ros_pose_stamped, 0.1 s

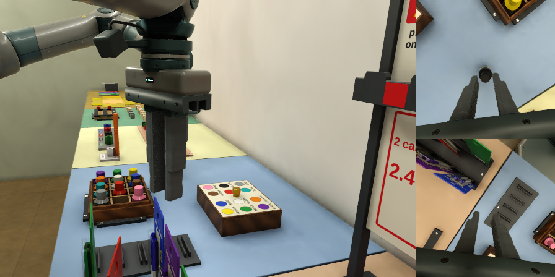R 525 -271 169, 0 0 -100, -50 87 0, 26. L 607 188 78, 0 0 -100, -90 43 0, 29. Base. Camera 476 -702 353, 24 94 -25, 97 -24 3
right_pose: {position: {x: 0.5248, y: -0.2709, z: 0.1686}, orientation: {x: -0.260, y: 0.966, z: 0.000, w: 0.001}}
right_gripper: {position: 0.0256}
left_pose: {position: {x: 0.6069, y: 0.1880, z: 0.0782}, orientation: {x: 0.532, y: -0.847, z: 0.000, w: 0.002}}
left_gripper: {position: 0.0287}
base: {forward: 0.0000, left: 0.0000, turn_left: 0.000}

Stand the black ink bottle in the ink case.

right_pose: {position: {x: 0.5249, y: -0.2708, z: 0.1685}, orientation: {x: -0.260, y: 0.966, z: 0.000, w: 0.000}}
left_pose: {position: {x: 0.6070, y: 0.1875, z: 0.0572}, orientation: {x: 0.536, y: -0.844, z: -0.002, w: 0.000}}
